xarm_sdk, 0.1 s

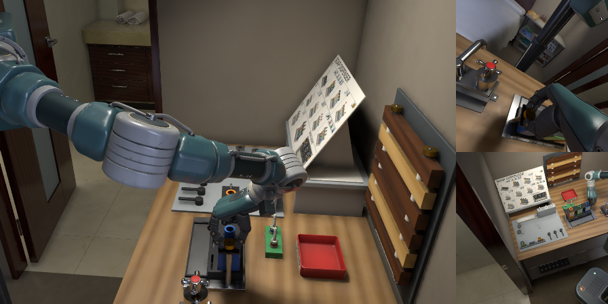R 453 -355 142, 0 0 -100, -77 64 0, 19, tips 14 29 124, 24 62 124, 7 64 125, -10 43 56, -22 42 51. Base. Camera 125 -987 750, 40 79 -47, 90 -44 2
arm.set_servo_cartesian([453.3, -354.6, 141.7, 180.0, 0.0, -129.8])
arm.set_gripper_position(168)
arm.move_thumb(14.5, 29.3, 124.3)
arm.move_index(23.8, 62.3, 124.4)
arm.move_middle(6.7, 64.3, 125.5)
arm.move_ring(-10.2, 43.1, 55.9)
arm.move_little(-22.0, 41.9, 50.6)
base.move(0.0, 0.0, 0.0)

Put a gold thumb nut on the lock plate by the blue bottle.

arm.set_servo_cartesian([452.9, -354.2, 141.1, 179.9, 0.2, -157.3])
arm.set_gripper_position(47)
arm.move_thumb(15.5, 31.2, 123.9)
arm.move_index(23.2, 61.8, 123.9)
arm.move_middle(6.6, 63.7, 124.9)
arm.move_ring(-10.6, 42.6, 55.7)
arm.move_little(-21.3, 41.1, 51.3)
